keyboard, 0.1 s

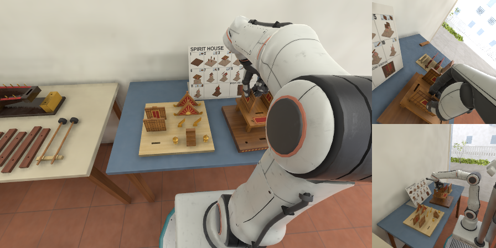R 296 442 540, 0 100 -1, 99 0 16, 3, tips 22 54 177, 33 79 178, 9 78 178, -14 61 80, -31 59 72. Base. Head -4 51. Camera 615, 0 78 63, 100 0 0

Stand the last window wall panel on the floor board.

> f2 s1 x3 thumb -1 -1 2 middle 0 -2 0
